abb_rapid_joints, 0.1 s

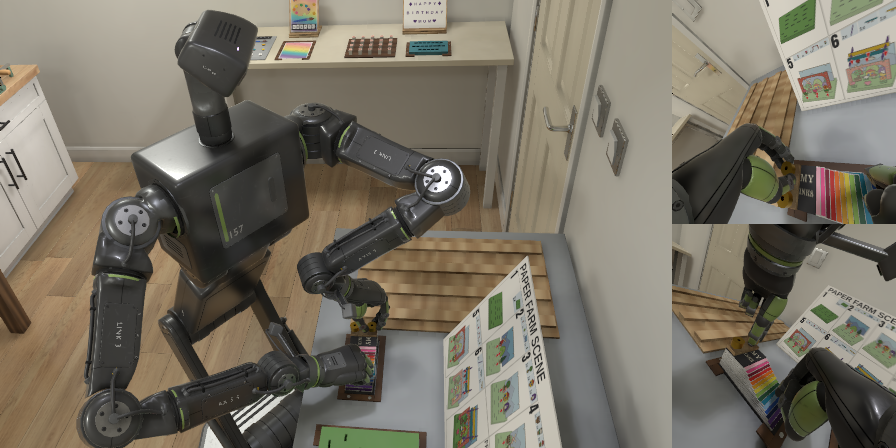R joints 50 41 -94 113 36 -18 27, 330 31 42, -2 40 -92, 41 84 36, 0, tips 21 44 80, 17 48 125, 6 44 74, -10 40 66, -22 38 60. L joints 88 10 -125 126 74 -100 -166, 281 128 70, 1 1 -100, -30 -95 -1, 12, tips 15 -33 124, 24 -60 126, 6 -60 125, -11 -43 56, -22 -42 51. Torso joints 470. Base. Camera 914 -488 1069, -59 51 -63, 69 72 -7
T_ROB_R: MoveAbsJ [49.7,41.1,-93.7,113.4,36.2,-17.6,26.6], vmax, fine, tool0;
T_ROB_R: g_MoveTo 0.0;
T_ROB_R: Set_thumb [21.2,44.4,80.2];
T_ROB_R: Set_index [17.2,47.8,124.5];
T_ROB_R: Set_middle [5.9,43.6,74.3];
T_ROB_R: Set_ring [-10.2,39.9,66.2];
T_ROB_R: Set_little [-22.2,38.3,60.2];
T_ROB_L: MoveAbsJ [87.5,10.3,-125.1,126.0,73.9,-100.1,-166.3], vmax, fine, tool0;
T_ROB_L: g_MoveTo 12.1;
T_ROB_L: Set_thumb [14.9,-32.9,124.1];
T_ROB_L: Set_index [24.3,-60.0,126.2];
T_ROB_L: Set_middle [5.8,-60.2,125.5];
T_ROB_L: Set_ring [-10.6,-42.6,55.9];
T_ROB_L: Set_little [-22.1,-42.2,50.8];
Set_torso [470.3];
Set_base [0.0,0.0,0.0];

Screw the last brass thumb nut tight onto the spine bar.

T_ROB_R: Set_thumb [20.8,44.2,80.1];
T_ROB_R: Set_index [17.1,47.6,124.5];
T_ROB_R: Set_middle [5.7,43.9,74.4];
T_ROB_R: Set_ring [-10.3,40.1,66.7];
T_ROB_L: MoveAbsJ [87.9,9.9,-126.0,127.5,71.7,-99.8,-167.5], vmax, fine, tool0;
T_ROB_L: g_MoveTo 0.0;
T_ROB_L: Set_thumb [14.5,-48.8,119.0];
T_ROB_L: Set_index [22.5,-49.1,122.0];
T_ROB_L: Set_middle [5.8,-53.3,122.7];
T_ROB_L: Set_ring [-10.8,-42.8,55.7];
T_ROB_L: Set_little [-21.7,-42.2,50.7];
Set_base [0.0,0.1,0.0];
